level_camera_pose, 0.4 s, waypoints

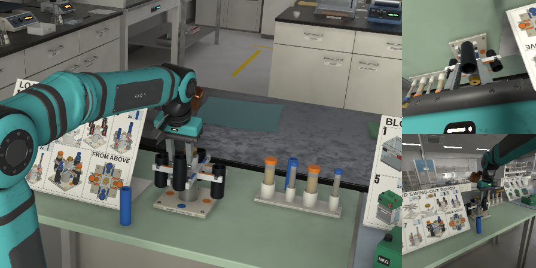R -18 601 1315, 9 96 28, -95 0 32, 37. Camera 1570, 2 38 93, 100 -6 0
R495650579509596528405500532037

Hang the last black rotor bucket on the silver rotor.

R495661579509596528405500532027
